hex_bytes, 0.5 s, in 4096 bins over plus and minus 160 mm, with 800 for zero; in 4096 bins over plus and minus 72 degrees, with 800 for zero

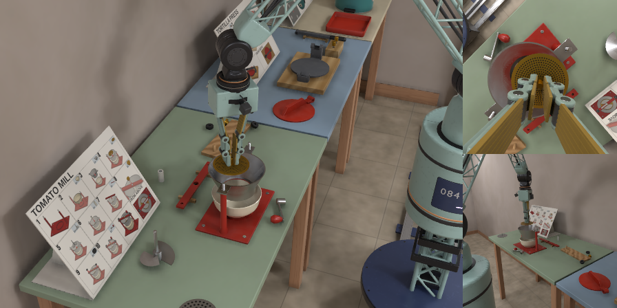R 2 1041 1421, -2 100 -1, -94 -2 -33, 10. Base. Camera 1270, 0 59 81, 100 0 0

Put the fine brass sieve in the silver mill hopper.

76E70A9E98047FE78AFFF800800800
